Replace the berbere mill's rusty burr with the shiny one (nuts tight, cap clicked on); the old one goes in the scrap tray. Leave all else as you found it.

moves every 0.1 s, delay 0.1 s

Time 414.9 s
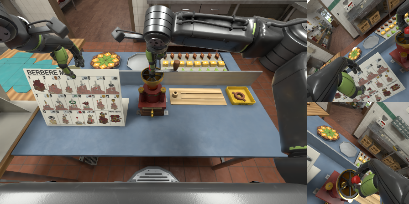C555 R503580351500600501500499600016t514530624i523562625m505560625r490543556l478542551e579536311 L437568333500600500500500400043t515482624i524425626m506424625r490460566l478461559e376535264 E500554

R501495499
Rt504522493i498485495m501494497e500495499
Rt504523492m501493497
R501496498t504526490i497483493m501491496
Rt504529488i497481492m500489495
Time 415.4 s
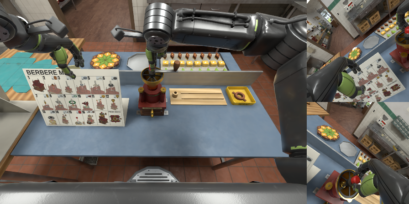C555 R503579350500600500500500600016t515530624i524562626m506560625r490543556l478542551e579534310 L437568333500600500500500400043t515482624i524425626m506424625r490460566l478461559e376535264 E500554

hold
R501499499i497482493
R501502499
R501503498
Rt504524491i497484494m499492496
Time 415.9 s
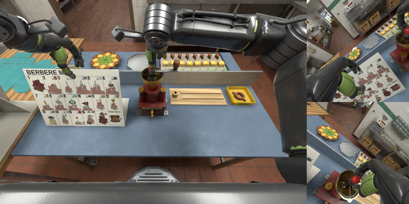C555 R503580350500600501500499600016t514530624i524562625m507560625r490543556l478542551e579535310 L437568333500600500500500400043t515482624i524425626m506424625r490460566l478461559e376535264 E500554

Rt504522492i497485494
Rt505525491i496483494m499491496
Rt506528489i496482493m500489495
Rt506529488
hold
Rt505527489i497483493m499490495
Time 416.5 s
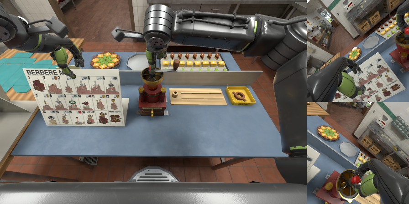C555 R503580350500600501500499600016t515530624i524562625m507560625r490543556l478542551e579535310 L437568333500600500500500400043t515482624i524425626m506424625r490460566l478461559e376535264 E500554

Rt502514496i498491497m499495498
Rt500499500i499500500m499500500
Rt500498500i500503500m500502500
Rt500496500i500504500m501505500
Rt501490500i500512500m501513500r500499502l500499502
Rt501477500i500524500m501526500r500499504l500499503
Rt501473500i500528500m500529500r500497505l501498506
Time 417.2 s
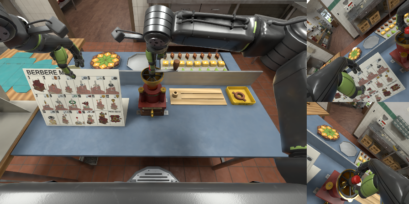C555 R503580350500600500500500600026t514525624i524567625m506566625r490543556l478542551e579535310 L437568333500600500500500400043t515482624i524425626m506424625r490460566l478461559e376535264 E500554

Rt500480500i500520499m500520500r500499506
Rt500491500l500500503
Ri499502500r500500504l500500502
Rl500500502
Rr500500502
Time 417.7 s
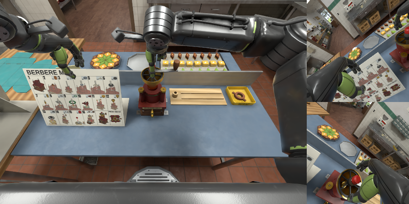C555 R503580350500600500500500600080t515499624i524595625m507594625r490541564l478540557e579535310 L437568333500600500500500400043t515482624i524425626m506424625r490460566l478461559e376535264 E500554

hold
Rl500499501
Rr500500501
hold
R501492499
R501482499
R500472499
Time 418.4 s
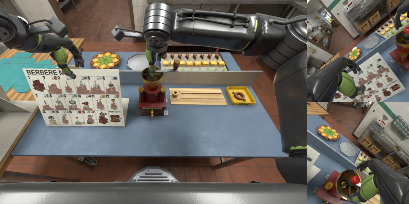C555 R503578350500600500500500600080t515499625i523595626m507594625r490540566l478539560e579534310 L437568333500600500500500400043t515482624i524425626m506424625r490460566l478461559e376535264 E500554

R500467499
R513470501
R531478503e524492491
R545490503e537498487
R551499500
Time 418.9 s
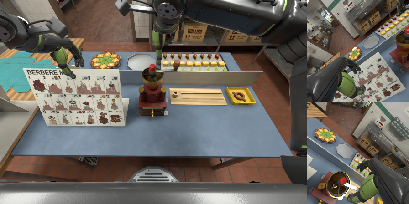C555 R511565351500600500500500600080t515499625i523595626m507594625r490540566l478539560e583529308 L437568333500600500500500400043t515482624i524425626m506424625r490460566l478461559e377535264 E500554

R552506496
R550508493
R549510489
R549511487
R549511484e539512467
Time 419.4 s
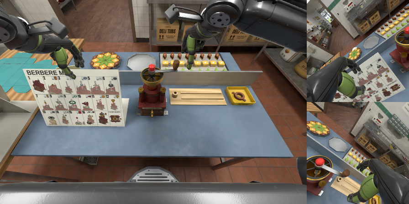C555 R538569348500600501500499600080t515499625i523595626m507594625r490540566l478539560e606534296 L437568333500600500500500400043t515482624i524425626m506424625r490460566l478461559e376535264 E500554

R548511482e537510463
R546510480e534511461
R545510478e531511458
R542510476
R538510475
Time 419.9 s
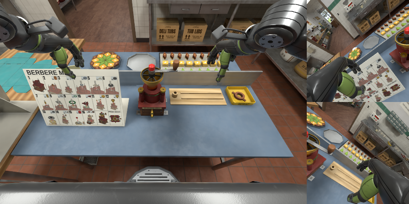C555 R563575338500600500500500600080t515499625i523595626m507594625r490540566l478539560e626540276 L437568333500600500500500400043t515482624i524425626m506424625r490460566l478461559e376535264 E500554

R526506482
R511503492
R501500498
hold
hold
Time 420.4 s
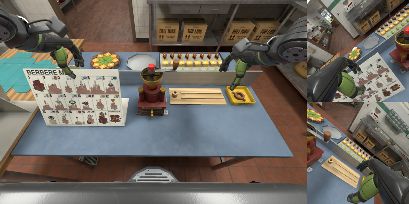C555 R572578332500600500500500600080t515499625i523595626m507594625r490540566l478539560e633544262 L437567333500600500500500400043t515482624i524425626m506424625r490460566l478461559e376535264 E500554

R500498499500500501500
R500499498
hold
R500499499
hold
hold
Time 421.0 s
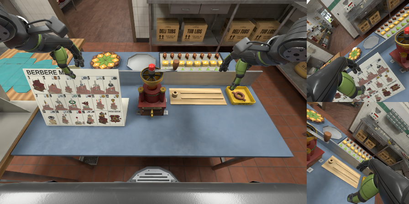C555 R572578332499600500500500600080t515499625i523595626m507594625r490540566l478539560e633544262 L437567333500600500500500400043t515482624i524425626m506424625r490460566l478461559e376535264 E500554

hold
hold
hold
hold
hold
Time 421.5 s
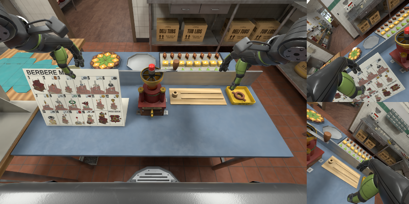C555 R572578332500600500500500600080t515499625i523595626m507594625r490540566l478539560e633544262 L437567333500600500500500400043t515482624i524425626m506424625r490460566l478461559e376535264 E500554

hold
hold
hold
hold
hold
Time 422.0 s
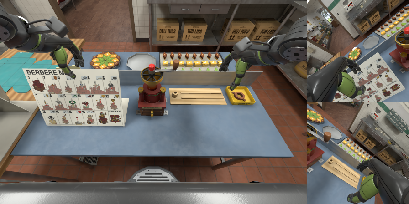C555 R572578332500600500500500600080t515499625i523595626m507594625r490540566l478539560e633544262 L437567333500600500500500400043t515482624i524425626m506424625r490460566l478461559e376535264 E500554

done
